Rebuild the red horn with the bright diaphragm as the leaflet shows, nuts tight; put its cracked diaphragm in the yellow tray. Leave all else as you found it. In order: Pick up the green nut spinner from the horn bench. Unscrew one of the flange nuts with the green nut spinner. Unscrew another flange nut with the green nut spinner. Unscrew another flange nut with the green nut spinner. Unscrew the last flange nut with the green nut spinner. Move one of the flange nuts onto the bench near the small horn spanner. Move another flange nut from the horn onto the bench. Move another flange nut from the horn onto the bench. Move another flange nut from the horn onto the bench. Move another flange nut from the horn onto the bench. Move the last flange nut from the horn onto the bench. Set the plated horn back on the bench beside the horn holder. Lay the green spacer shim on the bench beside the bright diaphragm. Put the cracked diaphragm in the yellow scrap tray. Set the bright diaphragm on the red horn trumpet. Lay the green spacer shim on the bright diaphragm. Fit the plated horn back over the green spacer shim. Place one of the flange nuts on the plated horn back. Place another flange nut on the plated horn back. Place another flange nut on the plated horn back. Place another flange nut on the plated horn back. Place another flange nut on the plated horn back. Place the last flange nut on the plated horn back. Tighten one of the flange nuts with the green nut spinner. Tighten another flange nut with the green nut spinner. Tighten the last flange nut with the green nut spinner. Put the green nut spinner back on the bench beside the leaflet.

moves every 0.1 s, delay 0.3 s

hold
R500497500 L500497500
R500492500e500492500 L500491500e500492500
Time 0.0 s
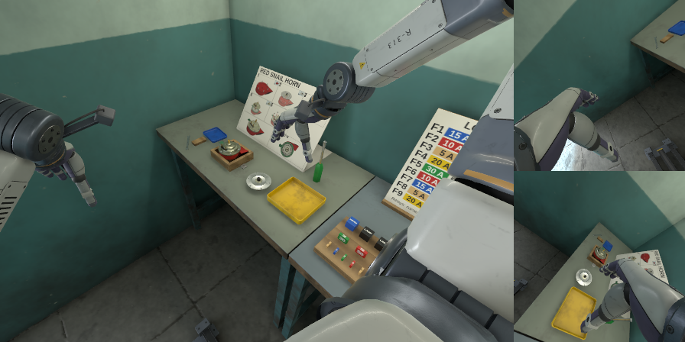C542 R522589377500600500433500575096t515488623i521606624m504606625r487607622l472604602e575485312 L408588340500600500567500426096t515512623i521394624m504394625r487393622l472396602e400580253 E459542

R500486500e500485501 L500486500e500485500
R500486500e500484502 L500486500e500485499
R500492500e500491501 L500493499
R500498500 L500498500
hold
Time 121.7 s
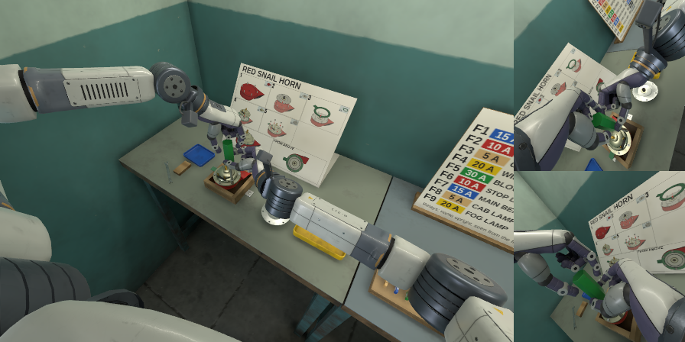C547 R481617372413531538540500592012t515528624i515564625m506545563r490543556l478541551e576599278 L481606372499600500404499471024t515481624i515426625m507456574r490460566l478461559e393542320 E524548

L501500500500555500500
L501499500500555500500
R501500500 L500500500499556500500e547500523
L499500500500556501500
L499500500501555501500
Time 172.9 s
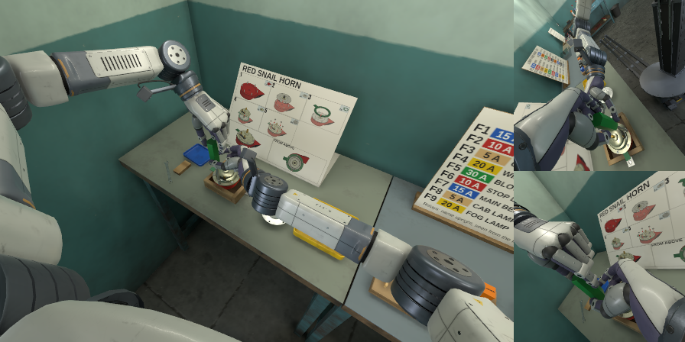C548 R472616371411531533535500594012t515528624i516564625m507545563r490542556l478541551e570598281 L471606372500600500422500562024t515480624i515426625m506457574r490460566l478461560e402541327 E524548

R500500500 L499501500500555501500
L499500500501555501500e530494510
L499500501501544501500
L499499501501523501500
Rt502512497i501489497r500501500
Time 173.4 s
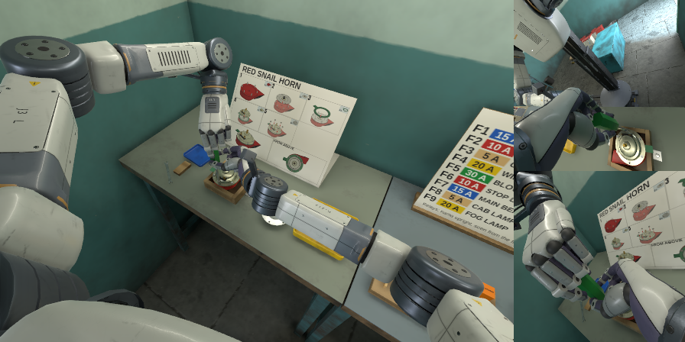C548 R471617372411531533534500594012t515528624i516564625m507545563r490542556l478541551e569598281 L471606371501600499509501600024t515480624i515426625m506457574r490460566l478461560e422542338 E524548

L499500500
hold
Rt502509498i501492498 Lt500495500i500505500
Rt501503499i501497499
Rt500499500i500501500 Li500505500
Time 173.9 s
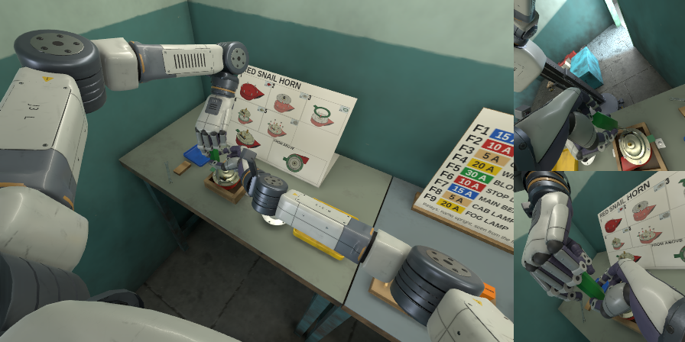C548 R471617372411531533534500594012t515528624i515564625m507545563r490543556l478541551e570598281 L470606371500600500538500593024t515480624i515426625m506457574r490460566l478461560e427540340 E524548

Rt500497500i500503500 Lt500496500i500505500
Rt500495500i500505500 Li500505500
Rt500494500i500507500m500499505r500498503l500500503 Lt500496500i500506500
Rt500496500m500498507r500499503l500499503 Lt500496500i500506500
Rm500498507r500498506l501498506 Lt500499499i500503499
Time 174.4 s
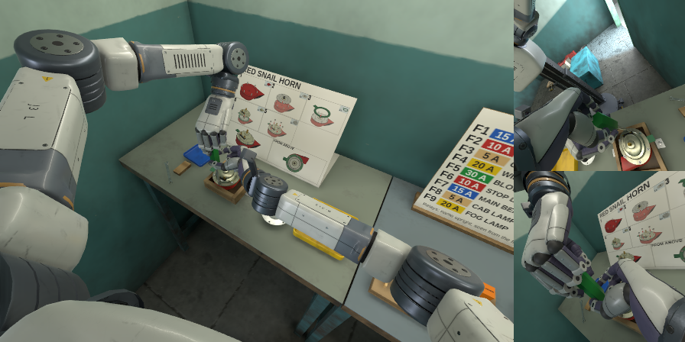C548 R471617372411531533534500594014t515526624i515566625m507545563r490543556l478541551e569598281 L470606372500600500538500593016t515475624i515431626m506457574r490460566l478461560e427540340 E524548

Rm500500506 Lt500494499i501507498m500500499r500500499l501500499
Rm500500504r500500502l500500503 Lt501488497i502511496m500500497r500500497l501500497
Rm500500503r500500502l500500502 Lt501486496i502512496
Rr500500502 Lt501486496i502513496m500500497r500500497l501500497
Lm500500497r500500497l501500497
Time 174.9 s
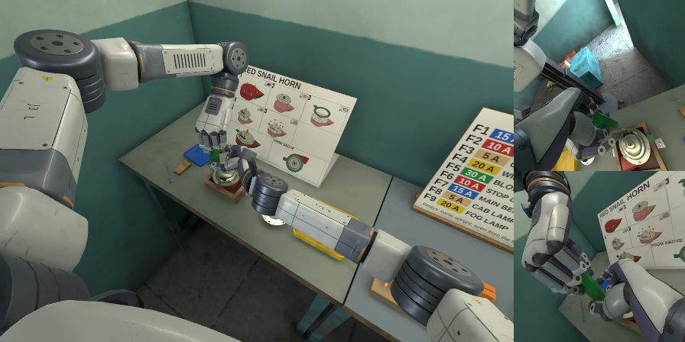C548 R471617372411531533534500594022t515521624i515573625m507543572r490541562l479539557e569598281 L470606372500600500538500593012t515473624i515436625m506457573r490460565l479461559e427540340 E524548

Rr500500502l501500501 Lt501487497m500500497
L500500500500499500500m500500497r500500497l500500498
L500500500500491500500m500500497l500500498
L500500500500479500500m500500497r500499497
L500500501500464500500e486502496
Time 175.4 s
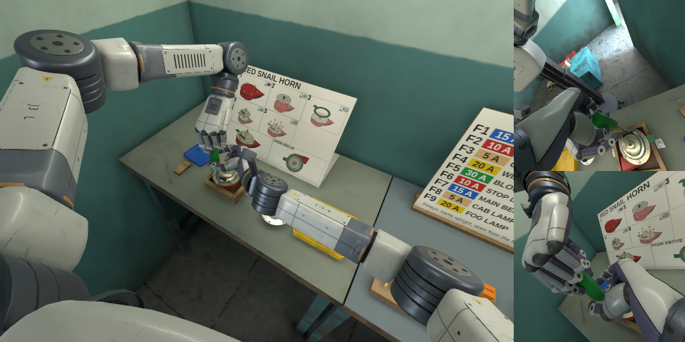C548 R471617372411531533534500594022t515520624i515573625m507543574r490541565l479539559e569598281 L470606372500600500538500593011t515472624i516436625m507457568r490460561l480461555e427540340 E524548

L500500501500453500500m500499498l500499499
L500500501500447500500
L500500500500445499500m500499498r499499499l500499499e461503484
L500500501500444499500
L500500501500445499500e457497475
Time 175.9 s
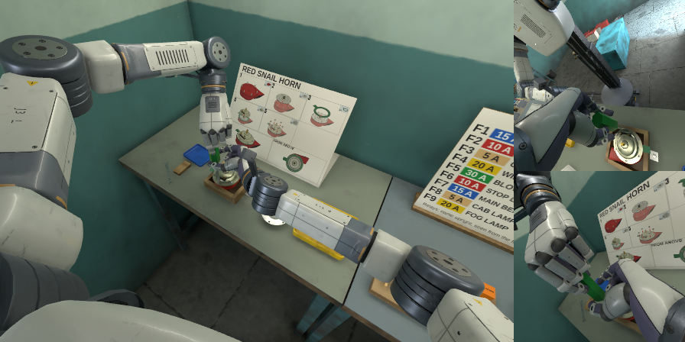C548 R471617372411531533534500594022t515520624i515573625m507543574r490541566l479539559e569598281 L471606372499600500483500599011t515472624i516436625m507456564r491459557l479460552e422541338 E524548

L500500500500445500500t502487497r500499499l500499499
L500500500501445500500
L500500500501447500500
L499500500501449499500e469498471
L500500500501454499500
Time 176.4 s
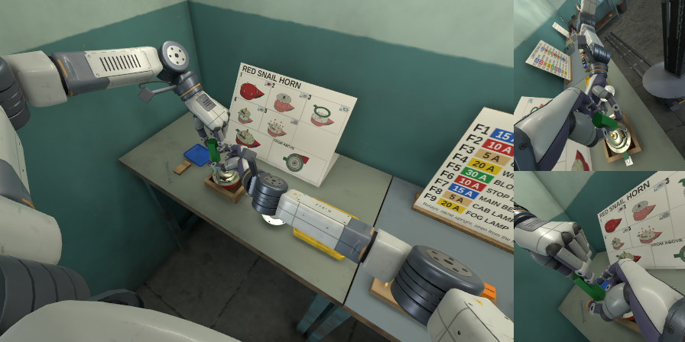C548 R471616372411531533534500594022t515520624i515573625m507543574r490541566l479539559e570598281 L471606372499600499409499541011t515472624i516436625m507455563r490458556l478459551e401541327 E524548

L500500500501459499500
L500500500500462500500
L500500500500463500500e490505490
L500500500500462500500
L499501500500461500500e499508500
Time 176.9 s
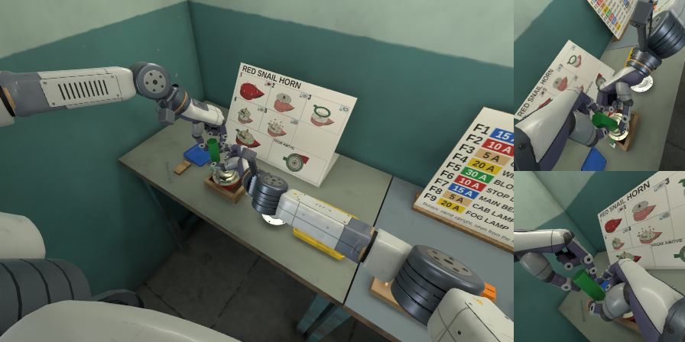C547 R471616372411531533534500594022t515520624i515573625m507543574r490541566l479539559e570598281 L470606373500600500406500466011t515472624i516436625m507455563r490458556l478459551e387541314 E524548

L499500500500460500500
L499500501501457500500t503486497i501512497l500499500
L500500501501454500500
L500500501500449500500
L500500500500446500500e536490533
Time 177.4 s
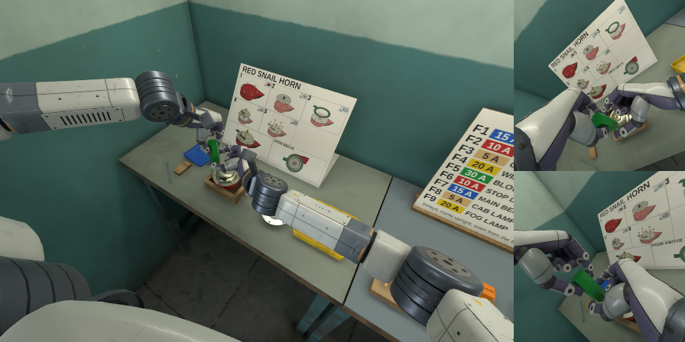C547 R471617372411531533534500594022t515520624i515573625m507543574r490541566l479539559e570598281 L470606372500600499454499411011t515472624i516436625m507455563r490458556l478459551e385544312 E524548

L500500500500444501500
L500500500500444501500e545492533
L500500500499445501500t501488497i502514496r500499500
R499500500 L500500499499444501500e544498525
L500501499499444501500e544494521
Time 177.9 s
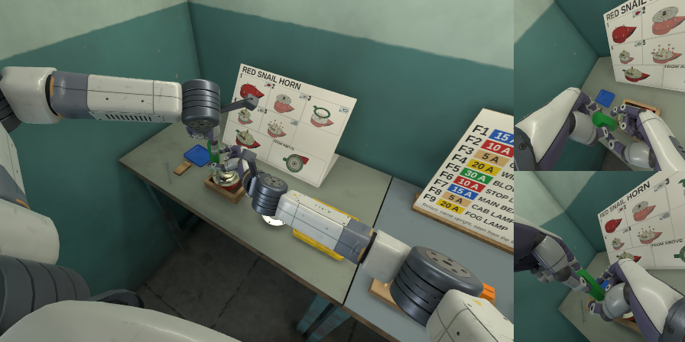C547 R471617372411531533534500594022t515520624i515573625m507543574r490541566l479539559e569598281 L470607372501600500542500409011t516471624i515435626m507455563r490457556l478458551e399542325 E524548

L501501499499445501500e540482515
L501500499499445501500e539477511
L501500499500454501500e529484507
L500500500500474500500
hold
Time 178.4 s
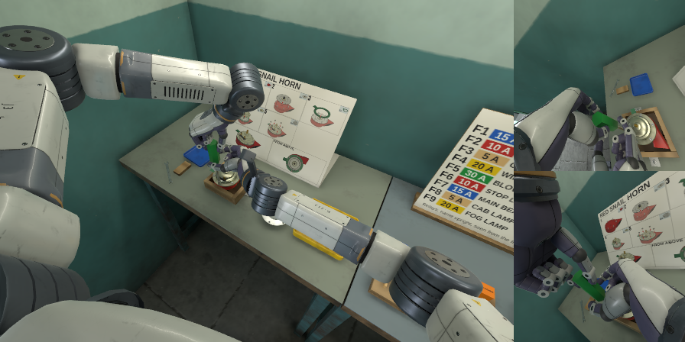C547 R471617372411531533534500594022t515520624i515573625m507543574r490541566l479539559e569598281 L470607372500600500599500484011t516471625i515436626m507455563r490457556l478458551e420538337 E524548

hold
hold
Rt500504500i500496500 Lt500490497i502511497
Lt500496499i501504499
Ri500496500 Lt500501500i500499500
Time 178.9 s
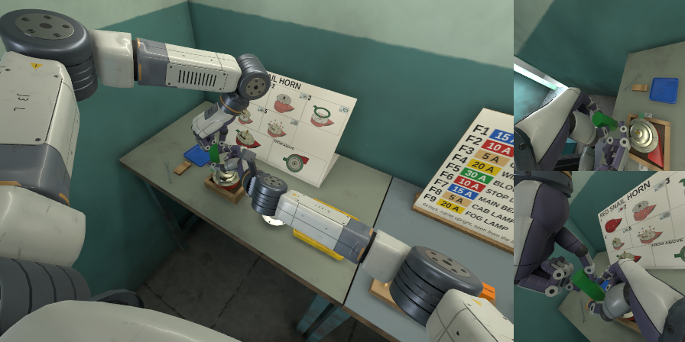C547 R471617372411531533534500594022t515520624i515573625m507543574r490541566l479539559e569598281 L470606371500600500599500517011t516471625i515436626m507455563r490457556l478458551e428534339 E524548

Rt500503500i500496500 Lt500503500i499497500
Ri500496500 Lt500505500i499495500
Rt500503500i500496500 Lt500509500i500491500m500500502r500500503l500500502
Rt500503500i500496500 Lt500506500i501493500m500502507r500502506l501502505
Rt500503500i500495500 Li501497500m500501509r500504505l501504505
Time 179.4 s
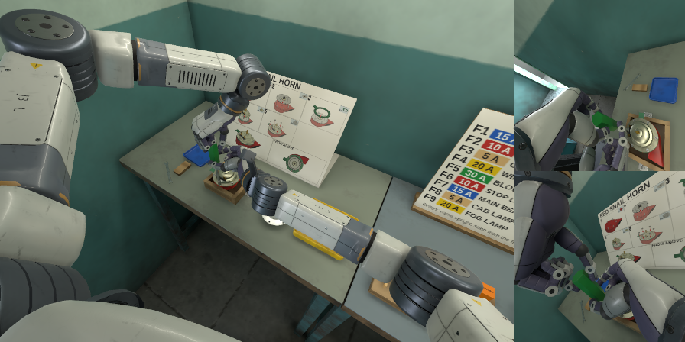C547 R471617372411531533534500594015t515525624i515568625m507543574r490541566l479539559e569598281 L470606371500600500599500517015t516474625i515433626m507455563r490457556l478458551e427534339 E524548

Rt500501500i500497499 Lt499500500m500501507r500502505l501502505
Rt500506499i501493498m500500498r500500499l500500499 Lm500499505r500500503l500500503
Rt501512497i502489496m500500497r500500497l500500497 Lr500499503l500500503
Rt501513497m500500497 Lr500500502
Rt501514497i502489497m500500497r500500497
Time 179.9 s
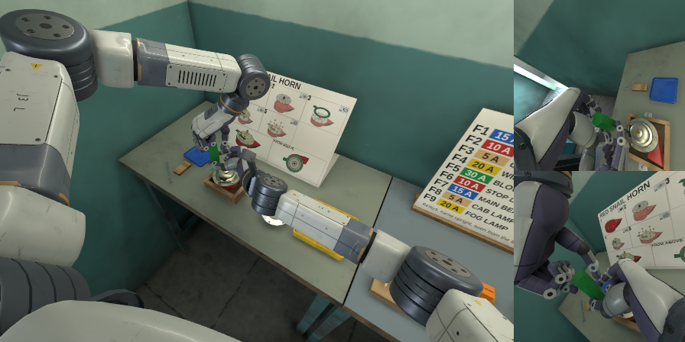C548 R471617372411531533534500594012t515526624i515564625m507543574r490541566l479539559e569598281 L470607371500600500599500517024t515481625i515426626m507457572r490460563l479461557e427534339 E524548

Rt501513497i501489497m500500497r500500497l501501498 Lr500501501
Rm500500497l501501498 L500500500500501500500
Ri501488497m500500497r500500497l501501498 L500500500500509500500
Rm500500497l500500498 L500500501500519500500
Rm500500497r500501497l500500498 L500500501500534500500e487491494
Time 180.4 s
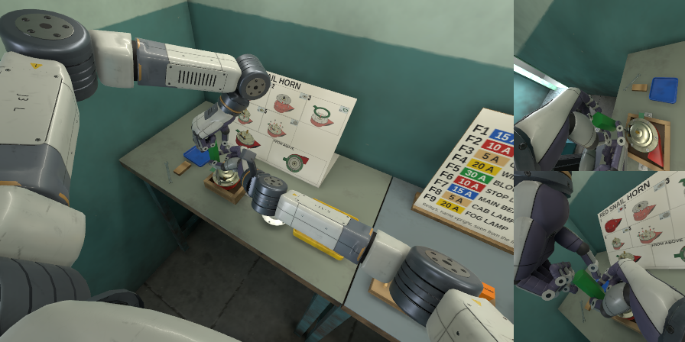C548 R471617372411531533534500594010t515528624i515564625m507543569r490541561l479540556e569598281 L470607371500600500599500517024t515480625i515426626m507456574r490460566l478461559e427534339 E524548

R500500499 L500499500500546500500
Rm500501498r500501498l500501498 L500499500500553500500
L500500500500555500500e465496484
R500500500 L501501500500556500500e458504480
Rm500501499r499501499 L501500500500555500500
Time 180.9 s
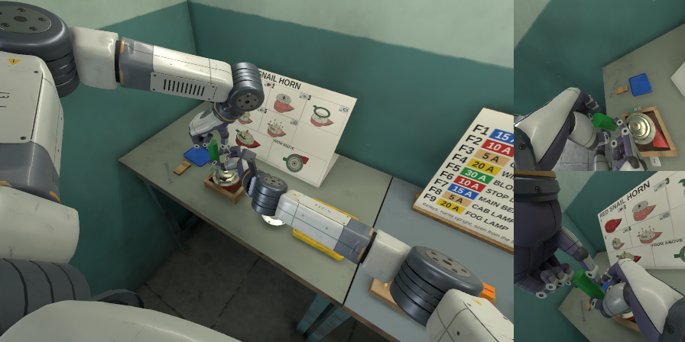C548 R471617371411531533534500594010t515528624i515564625m507543565r490541558l479541553e569598281 L470606372500600500593500464024t515480625i515426626m507456574r490460566l478461559e422531337 E524548

L500500500500555500500
L500500500500555499500
L500500500500554499500e457524467
L500500500500553499500
L499500501500547499500
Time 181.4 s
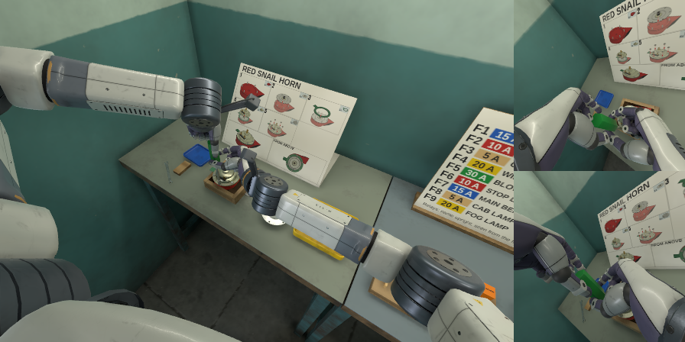C548 R471617371411531533534500594011t515528624i515564625m507545563r490542556l478541551e570598281 L471606372499600499521500402024t515480625i515426626m507456574r490460566l478461559e401534326 E524548

L500500501500542499500
L500500501500540499500
L500501500500539500500
L499500500500538500500
L500500500500538500500
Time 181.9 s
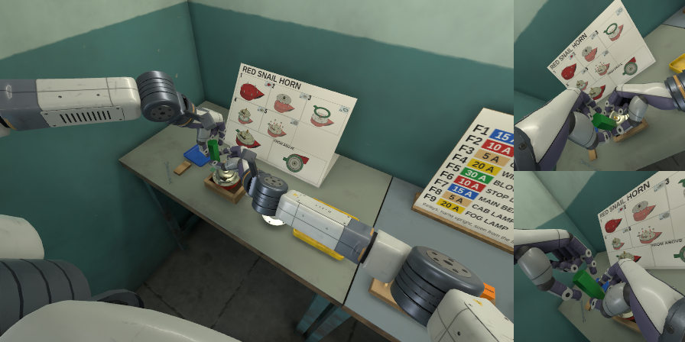C547 R472617371411531533534500594011t515528624i515564625m507545563r490542556l478541551e570598281 L471606372499600500440499420024t515480625i515426626m507456574r490460566l478461559e386542313 E524548

L500500501500540499500
L500500500500542499500
L501500500500546500500
L501500499500550500500e529498528
L501500499500554500500
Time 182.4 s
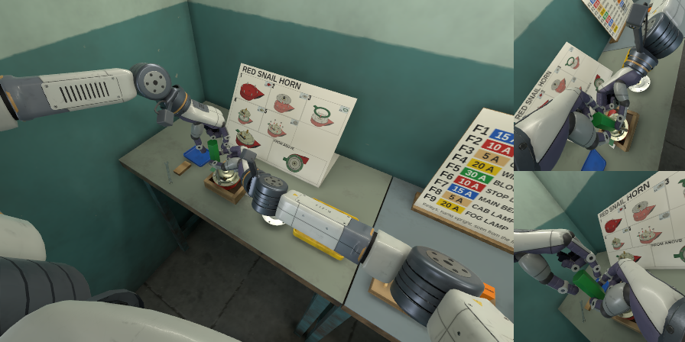C547 R471617371411531533534500594011t515528624i515564625m507545563r490542556l478541551e570598281 L470606372500600500403500476024t515480625i515426626m507456574r490460566l478461559e387543314 E524548

L500500500500556500500
L500500500500556500500e544498530
L500500500500555500500
L500499500500555501500
L499501500500555502500e542497519
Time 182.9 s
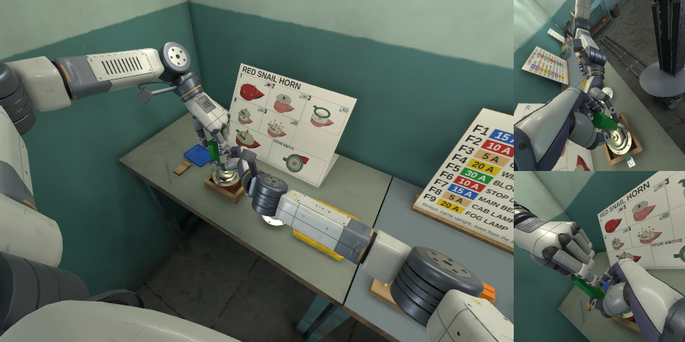C548 R471617371411531533534500594011t515528624i515564625m507545563r490542556l478541551e569598281 L471607372500600500422500563024t515480625i515426626m507456574r490460566l478461559e401544327 E524548

L499500500500556501500
L499500500500556501500
L499501500500543501500e519495505
L499500501501523501500
hold
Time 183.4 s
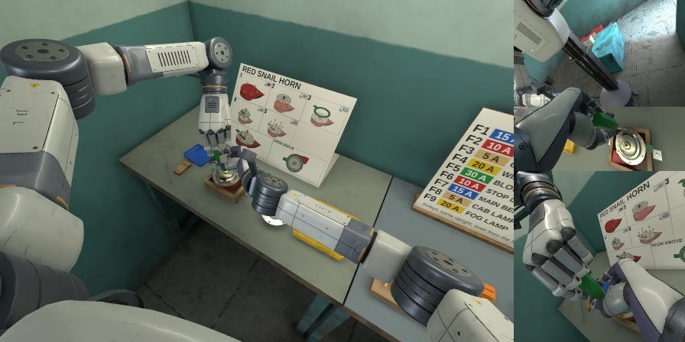C548 R471617371411531533534500594011t515528624i515564625m507545563r490542556l478541551e569598281 L471606371501600499509500600024t515480625i515426626m507456574r490460566l478461559e422542338 E524548

hold
hold
Rt500509498i501491498 Lt500494500i499506500
Rt500503499i500497499
Rt500499500i500501500 Lt500494500i500507500
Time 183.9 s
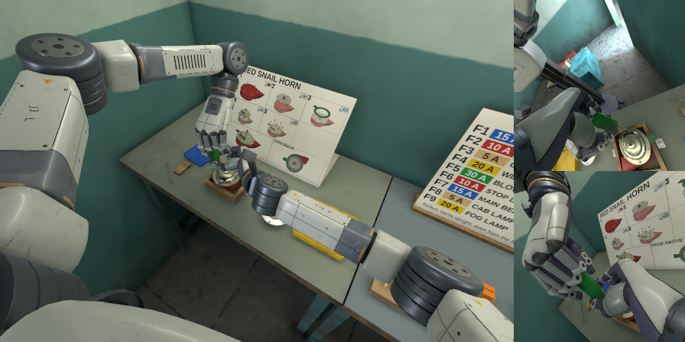C548 R472617371411531533534500594011t515528624i515564625m507545563r490542556l478541551e570598281 L470606372500600500538500593024t515480625i515426626m507456574r490460566l478461559e427541340 E524548

Rt500497500i500503500 Lt500495500i500507500
Rt500495500i500505500 Lt500495500i501507500
Rt500493500i500508500m500499505r500500503l500499502 Lt500498500i500503500
Rt500496500i500506500m499499506r500499504l501498506 Lt500495499i501507498
Ri500503500m499500506r500500505 Lt501490497i502511496m500500497r500500498l501499498
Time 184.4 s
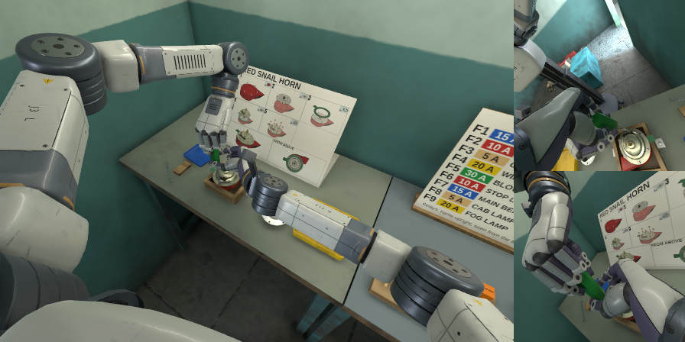C548 R471617371411531533534500594015t515526624i515567626m507545563r490542556l478541551e570598281 L470606372500600500538500593013t515473625i515434626m507456574r490460566l478461559e427541340 E524548

Rm500500506r500500504l500500502 Lt501486496i502514495r500500497
Rm500500502r500500503l500500502 Li502513496m500500497r500500497l501500497
Rm500500502 Lt501485496i502513496m500500497r500500497l500500498
Rm500500502r500500502l501499503 Lm500500497r500500497l500500498
L500500500500499500500t502486496m500500497r500500497l500500498
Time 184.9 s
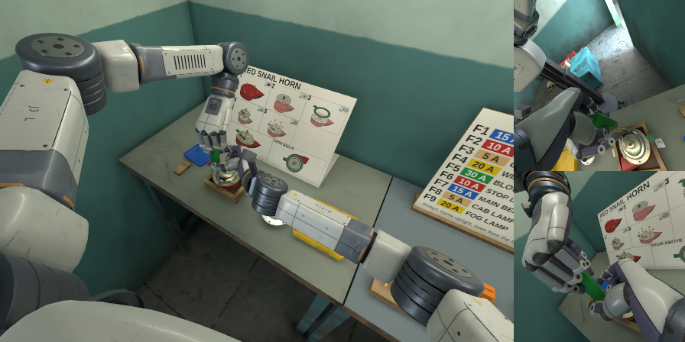C548 R471617371411531533534500594023t515521624i515573626m506544571r490542562l478540556e570598281 L470606372500600500538500593011t515473625i515437625m507456571r490460564l479460558e427541340 E524548

Rm500500502 L500500500500491500500
Rr500499501 L500500500500479500500m500500497r500499497l500499498
L500500500500464500500
Rr500499501 L500500500500453500500m500500497r500499498l500499498e476503492
L500500500500447500500
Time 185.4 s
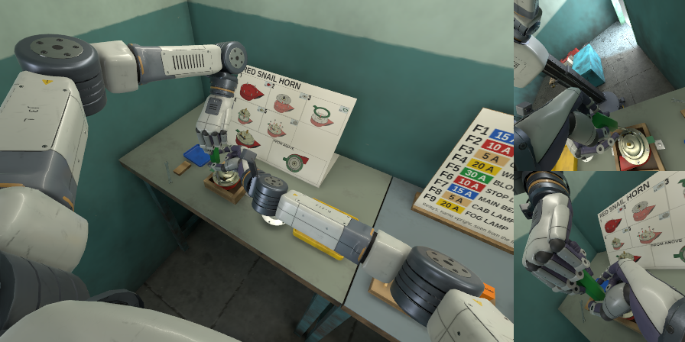C548 R471617371411531533534500594023t515521624i515573626m506544574r490542564l479539559e569598281 L470606372500600500530500596011t515472624i515437625m507456567r490460560l479460554e426542340 E524548

L500500500500445499500m500499498r499499498l500499498e461501483
L500500500500444499500
L500500501500445499500
L500500500500445500500r500498499e457498471
L500500500501445500500
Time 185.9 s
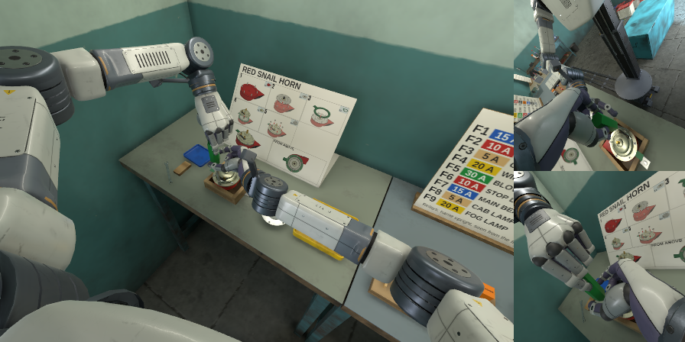C548 R471617371411531533534500594023t515521624i515573626m506544574r490541566l479539560e569598281 L471607372500600500446500584011t515472624i515437625m507455564r490459557l478459552e414544335 E524548

L500500500501447499500
L500500500501449499500
L500500500501454499500
R500500501 L501500500501459500500e484496482
L501500500500462500500
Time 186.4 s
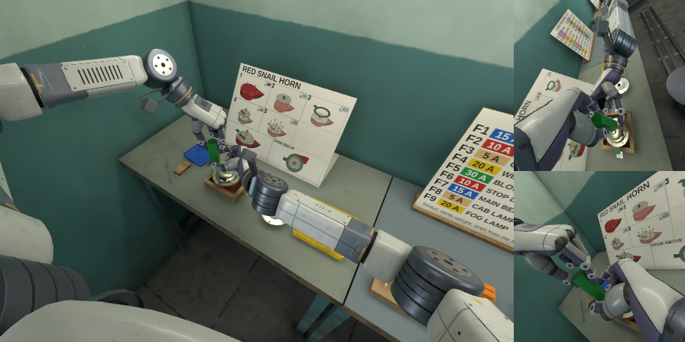C547 R471617371411531533534500594023t515521624i515573626m506544574r490541566l479539560e570598281 L470606372500600500400500504012t515472624i515437625m507455563r490457556l478458551e393543321 E524548

L500500500500462500500
L500501500500462500500e496505496
L499500500500463500500
L499500501500460500500
L500500502500457500500
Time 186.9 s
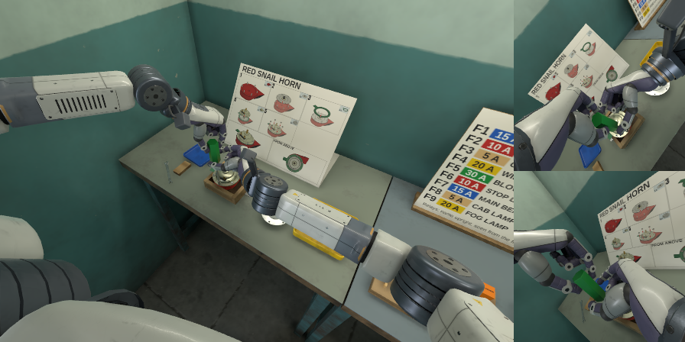C548 R471617372411531533534500594023t515521624i515573626m506544574r490541566l479539560e569598281 L470606372499600500422500437012t515472624i515437625m507455563r490457556l478458551e385543312 E524548

L500500501501454500500
L500500501501449500500
L500500501500446500500
L500500500500445500500e542490534
L499500500500444501500
